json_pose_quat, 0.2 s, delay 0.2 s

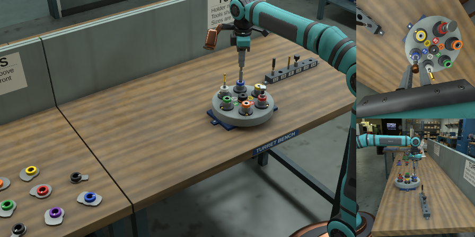R 663 77 182, 0 0 -100, -87 50 0, 17. Base. Camera -675 1038 1102, 72 -37 -59, -47 -88 -3
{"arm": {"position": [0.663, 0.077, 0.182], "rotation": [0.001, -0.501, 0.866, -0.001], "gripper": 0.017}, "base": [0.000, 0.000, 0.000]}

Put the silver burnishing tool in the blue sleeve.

{"arm": {"position": [0.664, 0.077, 0.149], "rotation": [0.002, -0.501, 0.866, 0.000], "gripper": 0.000}}
